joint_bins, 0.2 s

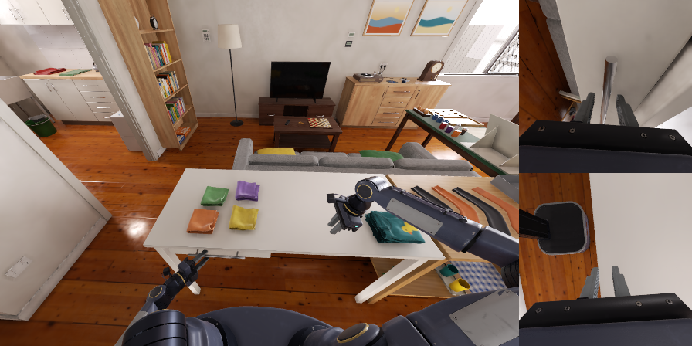R joints 62 47 77 105 -54 73 -59, 427 -256 1001, -1 24 -97, 100 1 0, 22. L joints 117 112 61 104 -40 25 -11, 398 280 758, 84 -50 -22, 26 0 97, 37. Torso joints 574. Base. Camera 55 4 1596, 75 4 -66, 5 -100 0

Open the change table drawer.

128 128 128 128 128 128 128 50 128 128 128 128 128 128 128 0 128 128 128 128
